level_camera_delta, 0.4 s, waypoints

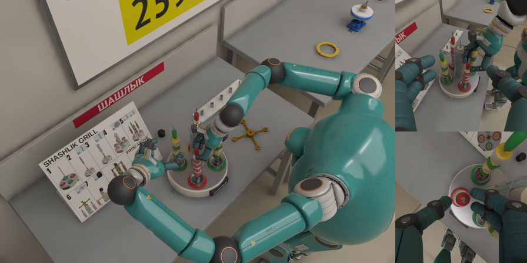R 3 1055 700, -43 90 3, -1 -4 100, 26, tips 0 -22 146, 12 21 146, -12 21 147. L -92 883 589, 38 47 80, 90 0 -43, 73, tips 0 45 146, 12 -44 147, -12 -44 147. Base. Camera 1334, 0 80 60, 100 0 0

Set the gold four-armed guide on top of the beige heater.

R543436513500498498532t500484500i500516500m500516500 L500500500500500500501t500500500i500500500m500500500 B500500500
